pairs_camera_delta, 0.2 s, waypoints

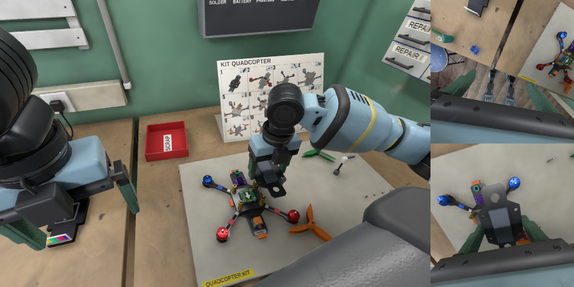R 140 75 555, 0 73 68, 97 -17 18, 79. L -176 107 284, 0 73 68, 91 -29 31, 110. Base. Head -25 43. Camera 1369, 0 -73 -68

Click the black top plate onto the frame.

R: position x=-39 y=+27 z=-3 rotation rx=-0.1 ry=-0.2 rz=+0.1 grip=-10 | L: position x=+0 y=+0 z=+0 | base forward=+0 left=+0 turn_left=+0.0
